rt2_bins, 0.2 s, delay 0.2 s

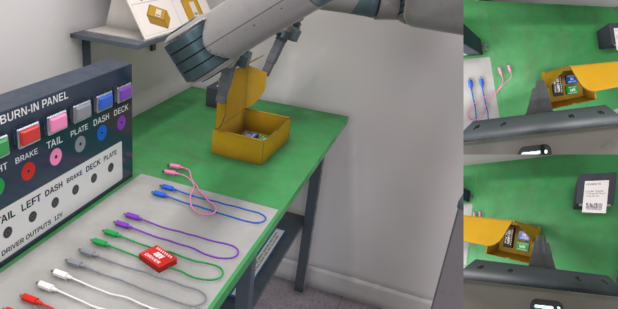R 643 -297 193, 23 29 -93, 16 -95 -26, 0. L 585 27 192, 31 -19 -93, 19 -95 25, 0. Base. Camera -193 1144 629, 50 -77 -40, -82 -57 7

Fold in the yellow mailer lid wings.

0 129 128 128 128 128 128 255 128 128 128 128 128 128 253 128 128 128
